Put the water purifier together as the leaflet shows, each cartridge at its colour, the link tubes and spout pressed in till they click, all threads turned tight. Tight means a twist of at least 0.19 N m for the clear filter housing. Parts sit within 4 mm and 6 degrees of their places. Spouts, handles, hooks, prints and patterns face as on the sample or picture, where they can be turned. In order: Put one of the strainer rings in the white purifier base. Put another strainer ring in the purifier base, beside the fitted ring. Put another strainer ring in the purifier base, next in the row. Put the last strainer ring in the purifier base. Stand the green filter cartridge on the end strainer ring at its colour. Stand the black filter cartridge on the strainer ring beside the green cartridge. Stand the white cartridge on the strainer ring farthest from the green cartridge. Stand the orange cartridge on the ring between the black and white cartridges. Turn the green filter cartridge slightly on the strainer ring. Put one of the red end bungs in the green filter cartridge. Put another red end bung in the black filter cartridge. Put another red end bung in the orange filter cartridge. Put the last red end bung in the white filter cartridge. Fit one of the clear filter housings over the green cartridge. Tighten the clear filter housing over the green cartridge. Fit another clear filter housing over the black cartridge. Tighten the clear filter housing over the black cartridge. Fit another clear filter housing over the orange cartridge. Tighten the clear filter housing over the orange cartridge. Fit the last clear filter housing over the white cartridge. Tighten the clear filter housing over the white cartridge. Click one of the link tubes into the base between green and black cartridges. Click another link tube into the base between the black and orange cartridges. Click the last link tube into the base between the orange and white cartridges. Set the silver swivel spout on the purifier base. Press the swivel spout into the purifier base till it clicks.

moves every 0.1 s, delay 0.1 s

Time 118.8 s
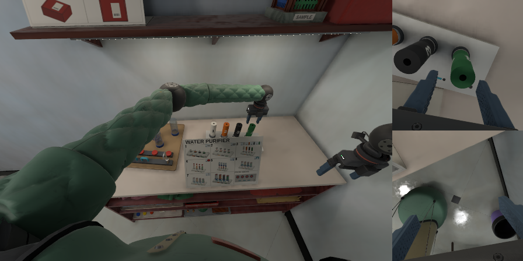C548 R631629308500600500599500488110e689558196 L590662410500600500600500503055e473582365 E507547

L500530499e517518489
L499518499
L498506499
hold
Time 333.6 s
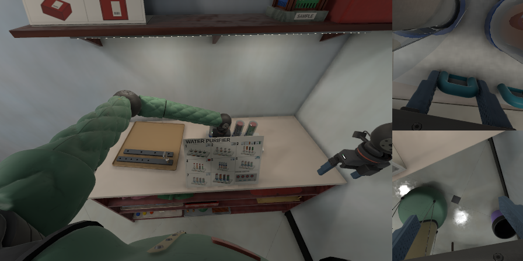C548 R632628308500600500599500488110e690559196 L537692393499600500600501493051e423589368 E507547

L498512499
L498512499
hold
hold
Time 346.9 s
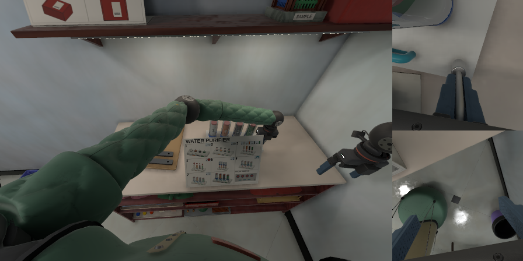C548 R632628308500600500599500488110e690558198 L604682388500600500600500493008e485590360 E507547

hold
hold
hold
L498498498500500500510
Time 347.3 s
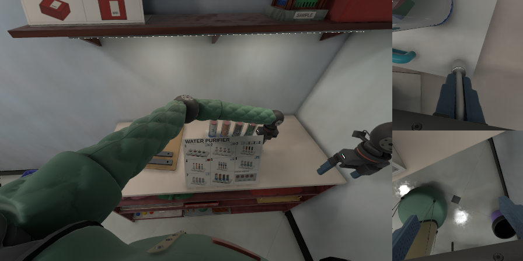C548 R631627308500600500599500488110e689558196 L603682387500600499600500493008e484590359 E507547

hold
hold
hold
L499498499
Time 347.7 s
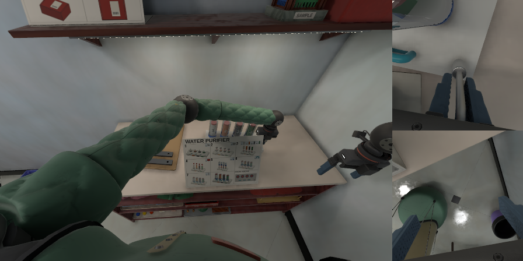C548 R631627308500600500599500488110e689558196 L603682387500600499600500493018e484590359 E507547

hold
hold
Re501493505 L499485499e509493497
L499471499
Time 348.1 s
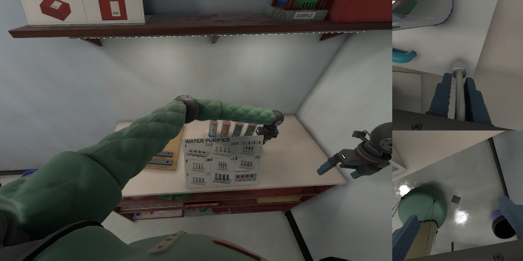C548 R631628308500600500599500488110e689558196 L603682387500600499600500493018e484588360 E507547

L499461499501500500500
L498461498
L499460498
L498468497e505487501
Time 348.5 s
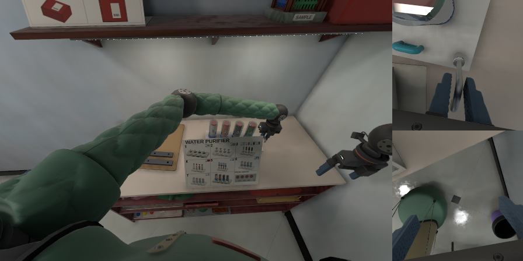C548 R631629307500600500599500488110e689558196 L603667386500600500600500493018e481581363 E507547

L499482497e508491499
L499492498e509498497
hold
hold
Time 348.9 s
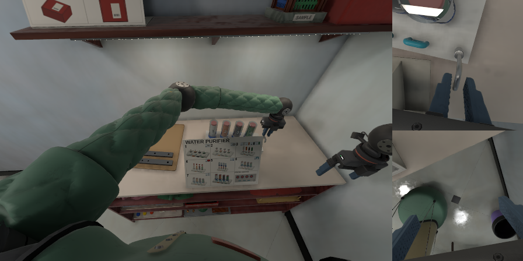C548 R631629308500600500599500488110e689558196 L603661386500600500600500493018e480578364 E507547

L498498499500500500482
L498498499
hold
hold
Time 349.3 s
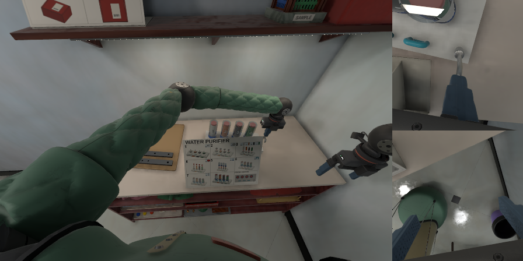C548 R631629307500600500599500488110e689558196 L603661386500600500600500493000e480578364 E507547

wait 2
L499504499
L499509499
L499510499
L499508499
